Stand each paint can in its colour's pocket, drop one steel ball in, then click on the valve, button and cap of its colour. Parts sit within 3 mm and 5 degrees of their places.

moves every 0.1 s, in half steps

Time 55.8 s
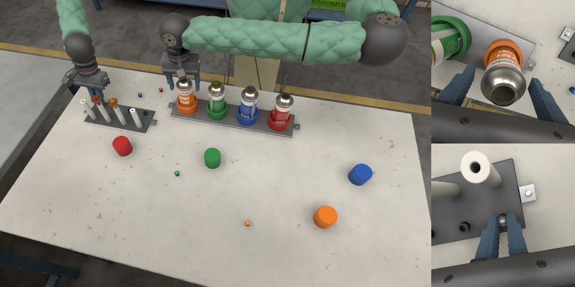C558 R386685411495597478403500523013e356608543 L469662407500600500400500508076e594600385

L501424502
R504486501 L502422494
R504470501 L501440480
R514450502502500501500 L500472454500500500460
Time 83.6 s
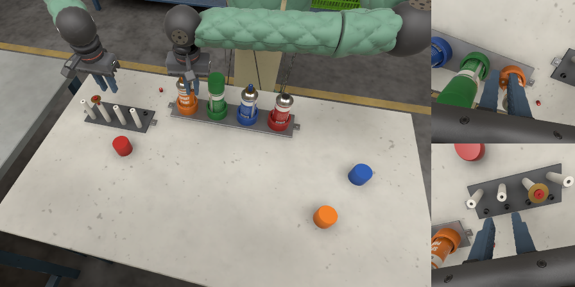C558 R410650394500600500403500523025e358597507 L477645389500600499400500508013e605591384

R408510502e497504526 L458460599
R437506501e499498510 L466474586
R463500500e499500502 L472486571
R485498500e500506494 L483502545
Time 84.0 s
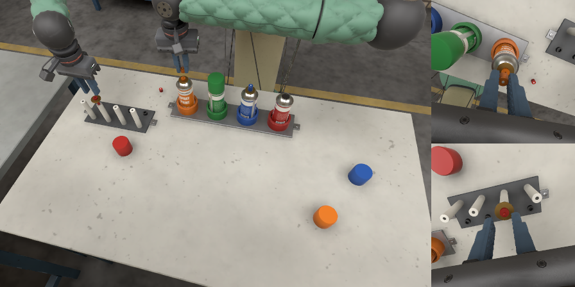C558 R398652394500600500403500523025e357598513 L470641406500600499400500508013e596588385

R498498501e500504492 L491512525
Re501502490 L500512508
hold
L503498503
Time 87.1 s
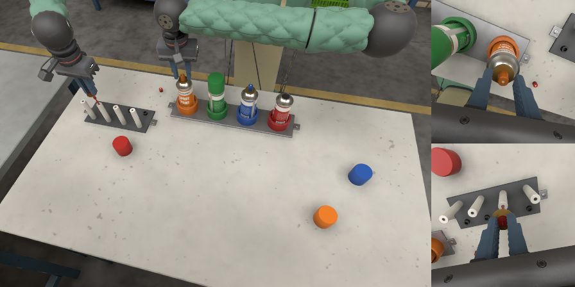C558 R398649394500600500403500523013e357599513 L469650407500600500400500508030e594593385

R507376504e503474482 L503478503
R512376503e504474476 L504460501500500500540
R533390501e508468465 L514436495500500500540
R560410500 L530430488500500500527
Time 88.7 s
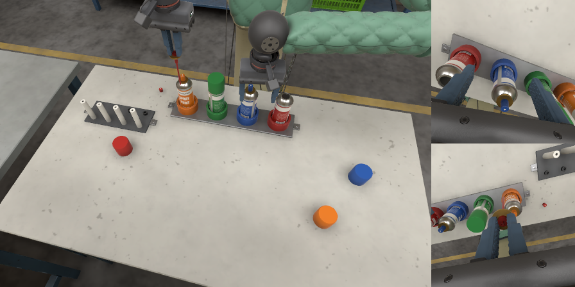C558 R473614391499600500403500523013e373574470 L528646376500600500400500508078e651594390

R621494498e560468411 L599528450
R621494498e564472410 L599528450
R621494498e570472409 L598528452
R621494498e576472411 L599528450
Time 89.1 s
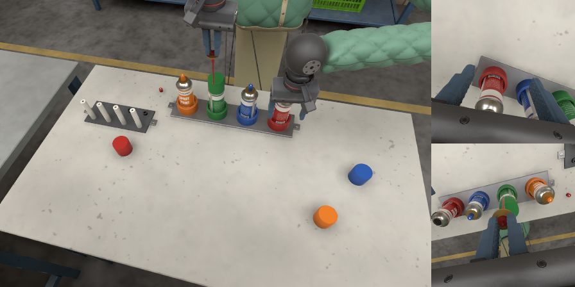C558 R498613390500600500403500523013e386566453 L548652366500600500400500508078e669598396

R620494500e582476413 L601528451
R621494498e586480414 L601528451
R621494498e589480417 L598528452
R619496497e594480422 L596528452
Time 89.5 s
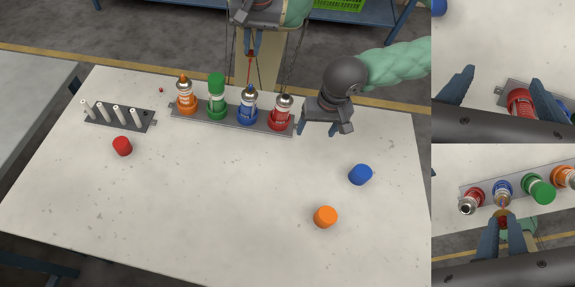C558 R522613389500600500403500523013e403560437 L568659355500600500400500508078e683601404

R620500500e600484424 L599530450
R616508499e599492428 L599528450
R604524499e588504435 L599528450
R581538499e573516445 L596528452
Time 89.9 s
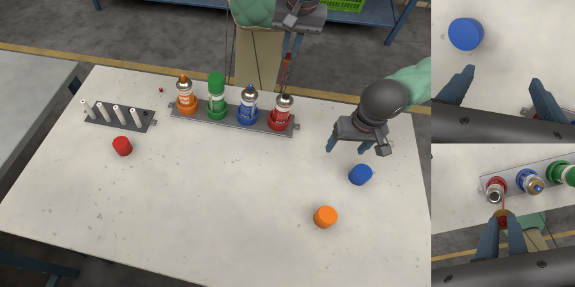C558 R545616389499600500403499523013e422556423 L589665344499600500400499508078e695604412

R546538500e543522464 L587526455
R516530502 L573520462
R499516504 L551514473
L531506486
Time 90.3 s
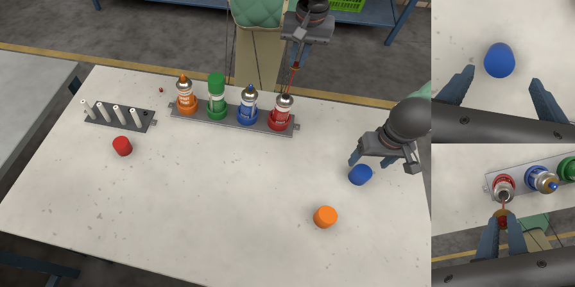C558 R550622388500600500403500523013e427558419 L603670337500600500400500508078e701607417

L514500495
L506498500
R499498502
hold
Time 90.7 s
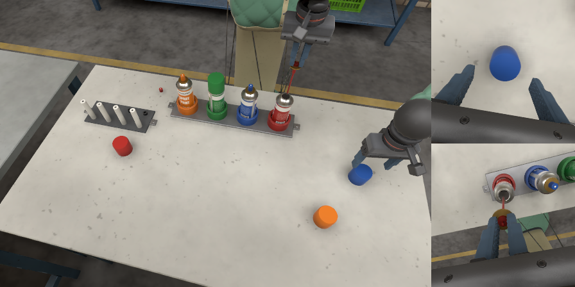C558 R550622388500600500403500523013e428558419 L605670336500600500400500508078e702607418

hold
hold
R495498505 L495496503
R493498504 L493496504
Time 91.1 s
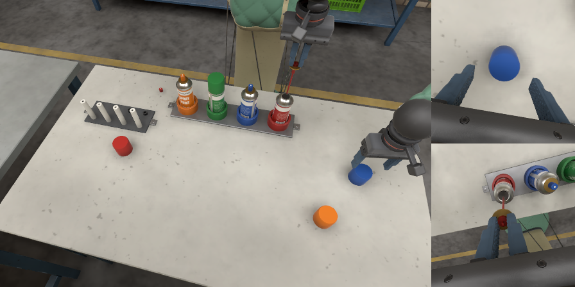C558 R549622388500600500403500523013e427558419 L604670336500600500400500508078e702607418

R493498504 L493496502
L495496503
hold
hold
R499516502 L499508502
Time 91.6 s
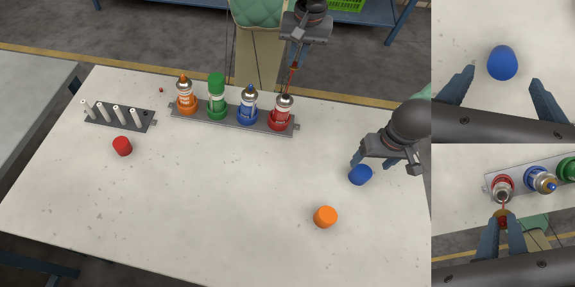C558 R549622388500600500403500523013e427559419 L604670336500600500400500508078e702607417

R500536500 L499522502e490506491
R500566500e505540481 L499540502e487516488
R498582501e506544479 L500548500
R497586503e506550477 L500554500
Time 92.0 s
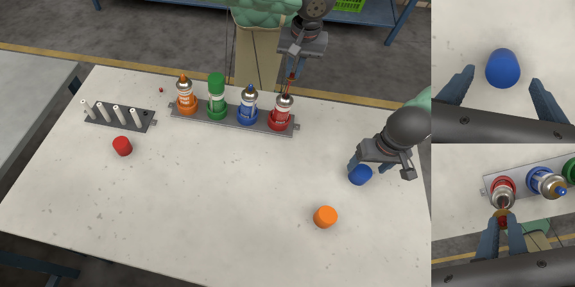C558 R549634388500600500403500523013e427564417 L604678336500600500400500508078e701609417

R498588506e506556479 L499554502
R499568504e507544483 L497536503
R499550502e508534486 L499520504500500500468
R499534502 L499504502
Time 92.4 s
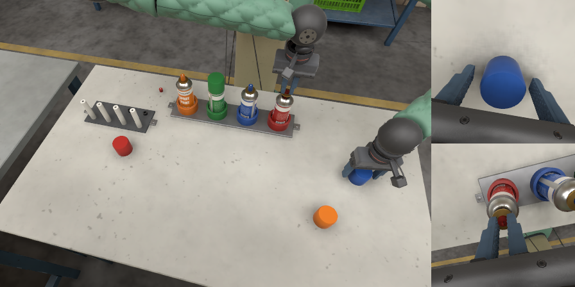C558 R549650388500600500403500523013e428572414 L604687336500600500400500508078e701613417

R499530504
R497526503
R497532503 L498498501
hold
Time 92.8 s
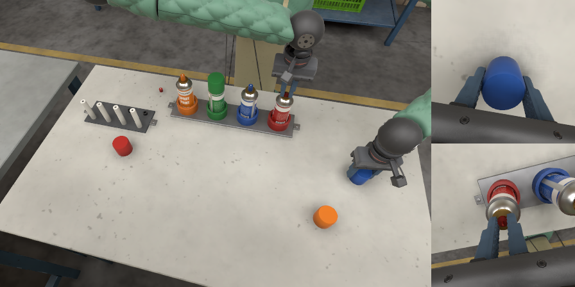C558 R549652388500600499403500523013e428574413 L604687336500600500400500508049e700613417

R498530501
hold
hold
hold
R498514501
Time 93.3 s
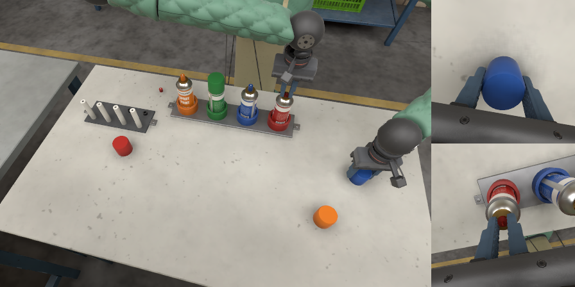C558 R549652388500600499403500523013e428574413 L604687336500600500400500508049e700613416

R498500501502500501517 L498494501
R497498503 L497478503
L496456505
L486422515
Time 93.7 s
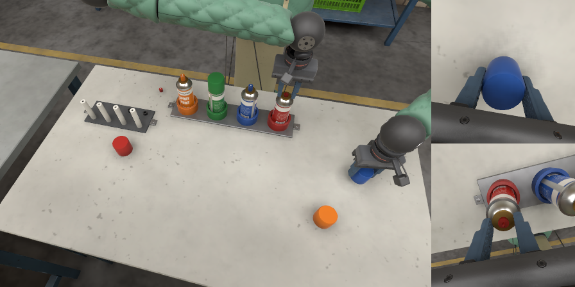C558 R549652388500600500403500523030e428574413 L604682336500600500400500508049e701612417

R498494506 L470402525
R498480506 L453400537
R495460505e499486504 L438410545
R481440507e486476515 L425420554
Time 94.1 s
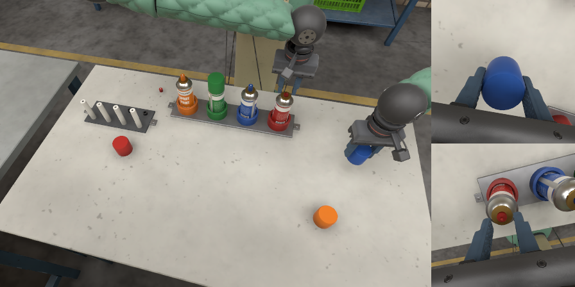C558 R548647388500600500403500523030e427572414 L594663344500600500400500508049e699605415

R463432515e468474526 L418430558e459472468
R432442527e439486541 L415442562e455474467
R409458537e416496556 L412446565
R395476542e408508564 L409454566
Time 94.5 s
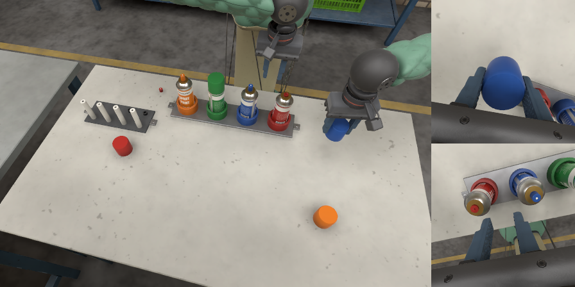C558 R534637394500600500403500523030e415567423 L576651356500600500400500508049e692598410

R390488545500500500500e404516571 L407458566
R388500544e402526577 L409464566
R390504545e407528582 L409466568
R390502545e409530589 L406466570
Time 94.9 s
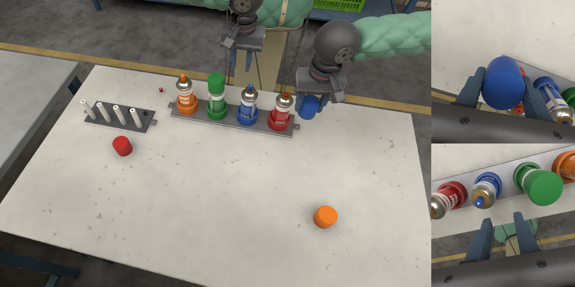C558 R511637403500600500403500523030e395570440 L557644370500600500400500508049e681594403

R390500545e412532594 L407464568
R390502545e417538598 L407466568
R392506545e424538602 L409468568
R392510545e429540609 L408474570
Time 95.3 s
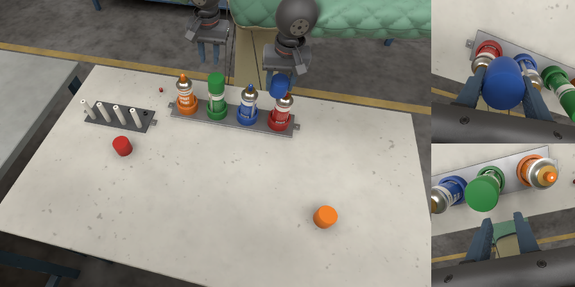C558 R488638412500600500403501523030e376576463 L538638383500600500400500508049e665589395

R395512544e437544609 L414480565
R395516544e442548615 L424498558
R397524542 L442516546
R402534540 L468528526
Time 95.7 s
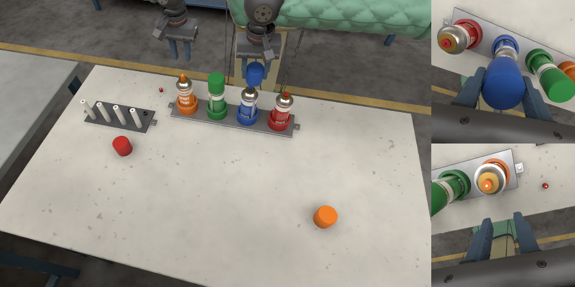C558 R466643420501600500403501523030e363586488 L523639394500600500400500508049e650587390

R405544538 L489528511
R413556536 L501516502
R418568536
R429584530
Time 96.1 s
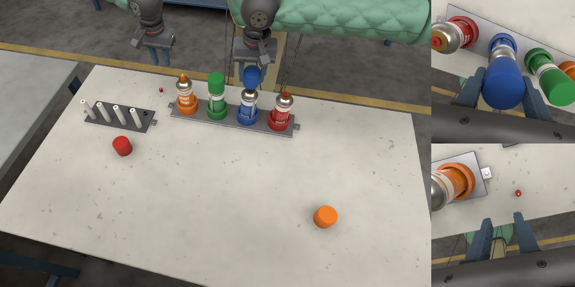C558 R448656427500600500403500523030e357598512 L522642395500600500400500508049e648590389

R446592523
R465594515
R481586509
R492564506
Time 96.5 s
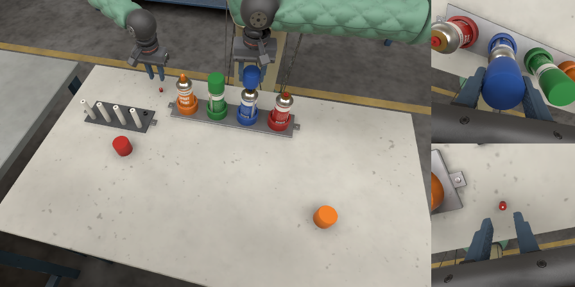C558 R441675430500600500403500523030e356604522 L522642395500600500400500508049e648590389

R499538504
R501516502
hold
hold
hold
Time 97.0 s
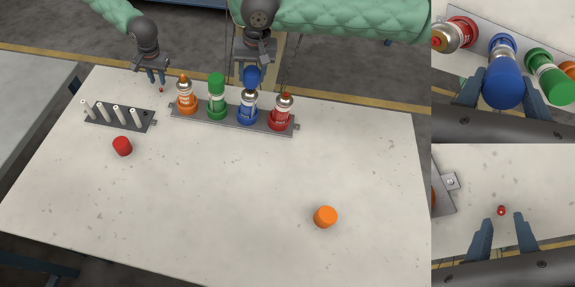C558 R440679430500600500403500523030e356605522 L522642395500600500400500508049e648590389

L501498502
hold
R506496500 L503498503
R508496500 L508498502
R508496500
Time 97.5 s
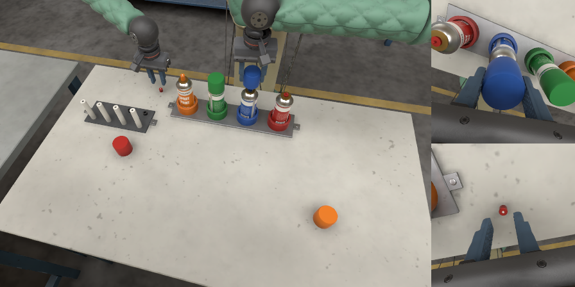C558 R441679430500600500403500523030e356605521 L522642395500600500400500508049e649590389

hold
hold
hold
R499508502 L501514502
R499522502e501496488 L501532504500500500490e495516496
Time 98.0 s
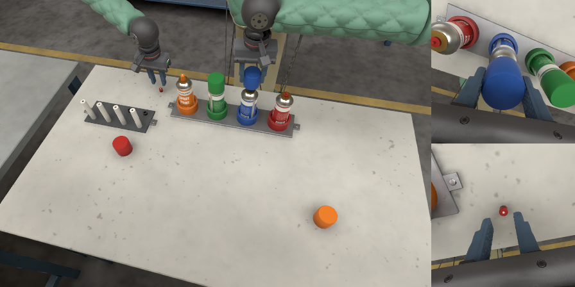C558 R441680430500600500403500523030e356605521 L522644395500600500400500508049e649590389

R499536502 L503548505e491528495
R502542501 L503548503e491536495
R501538502 L503544503
R501522502 L502534501
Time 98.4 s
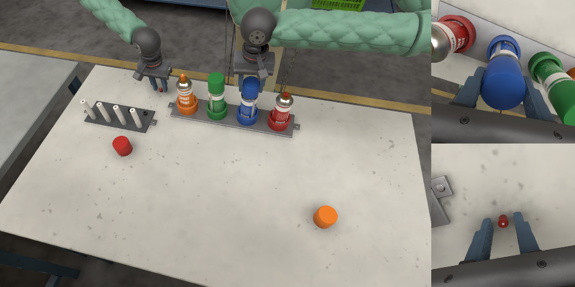C558 R441688430500600500403500523030e356606519 L522654395500600500400500508050e649596389

R501508502 L501524502
L501524502
L501526502
hold
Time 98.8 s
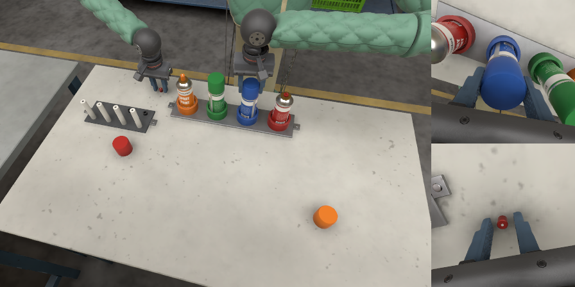C558 R441689430500600500403500523030e356606518 L522654395500600500400500508051e648597389

hold
R502496501500500500470
hold
hold
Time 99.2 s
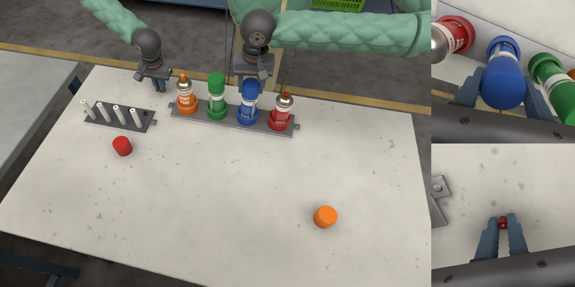C558 R441689430500600500403500523013e356606518 L522654395500600500400500508052e648597389

hold
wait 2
R502478501 L503512503
R504454501 L503500503500500500523
R506422500 L503498503
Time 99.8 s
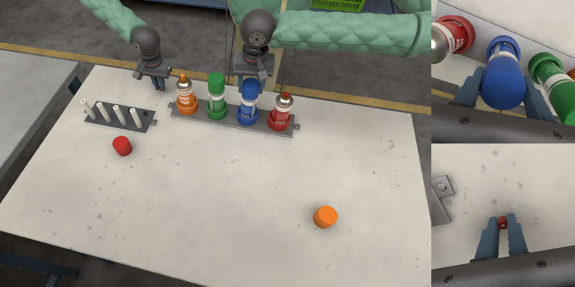C558 R441686430500600500403500523013e356606519 L522655395500600500400500508060e649597389

R513400499
R524384496e504474478
R538384492e503466459 L503490505
R550394485e507460438 L501476502
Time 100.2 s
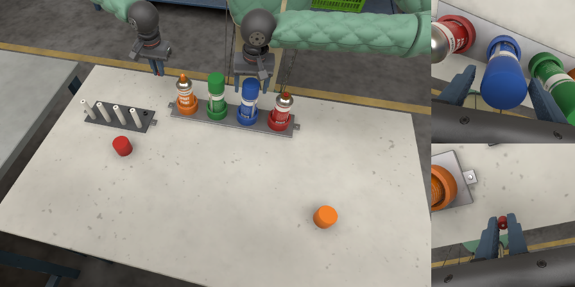C558 R445664428500600499403500523013e356601517 L523654395500600500400500508075e649596389

R560406479e511454422 L502458501
R574414473e519450401 L503434497
R588424468e527448385 L507420491500500500503
R596440466e536448377 L519432470
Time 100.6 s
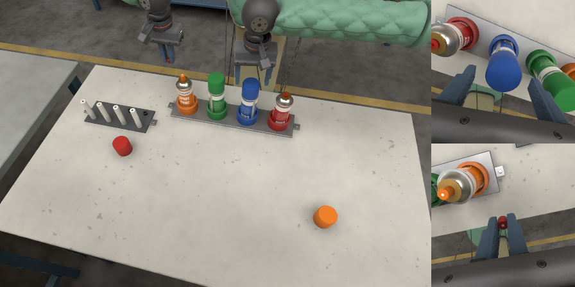C558 R459647423500600500403500523013e360591499 L523643394500600500400500508078e649590389

R603450464e543444375 L534456445
R608464463e551452373 L549490420
R611474460e560456373 L554512407
R612484460e568462373 L556530401
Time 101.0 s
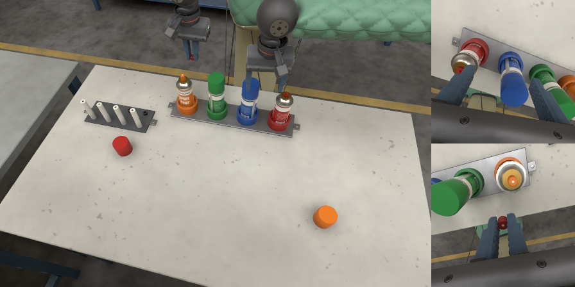C558 R481639415500600500403500523013e370580473 L531639379500600500400500508078e657589392

R611490460e572464381 L554536401
R608494461e577472386 L553538405
R608496461e585476388 L553540405
R612498462e590482390 L556540403
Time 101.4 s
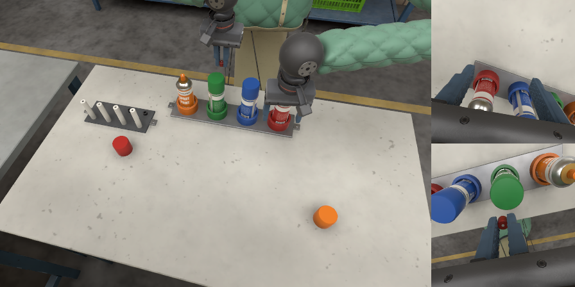C558 R503638406500600500403499523013e386572450 L542647358500600501400500508078e663595394

R610500462e592486399 L555540405
R612500460e597490402 L556540403
R612498460e600492409 L556540403
R611498460e600496415 L554538403
